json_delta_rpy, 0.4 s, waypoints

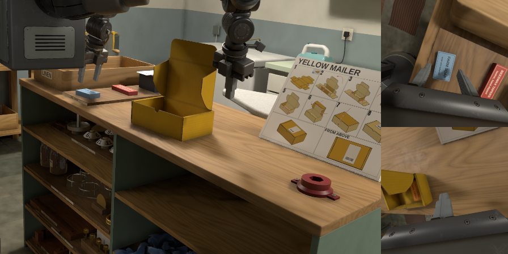R 540 -252 174, 22 25 -94, 18 -96 -21, 0. L 424 444 84, -7 25 -96, 97 24 -1, 63. Base. Camera -338 -1216 454, 59 76 -29, 80 -59 8

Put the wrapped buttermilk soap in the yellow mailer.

{"right": {"position": {"x": 0.8, "y": -0.1, "z": -0.5}}, "left": {"position": {"x": 0.1, "y": -0.2, "z": -50.4}, "rotation": {"roll": -0.2, "pitch": -0.3, "yaw": 0.0}, "grip": 0.60}}
